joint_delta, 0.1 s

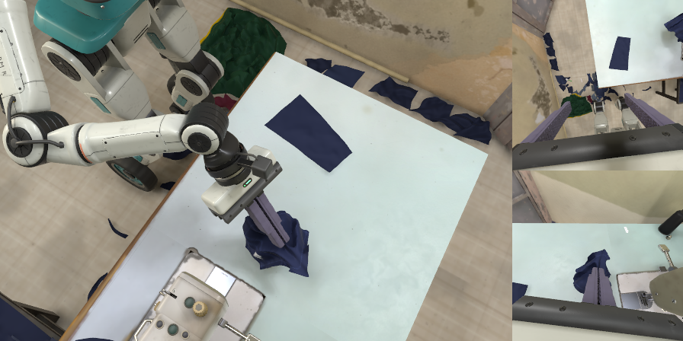R joints 45 39 -36 91 -150 79 -141, 652 -336 880, 60 -13 -79, -21 -98 0, 3. L joints 117 26 -89 89 -66 103 -114, 440 100 1111, 0 0 -100, 0 -100 0, 128. Torso joints 341. Camera 730 -544 1677, -21 34 -92, 86 52 0

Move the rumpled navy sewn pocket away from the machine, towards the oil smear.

R500500500500500500500501
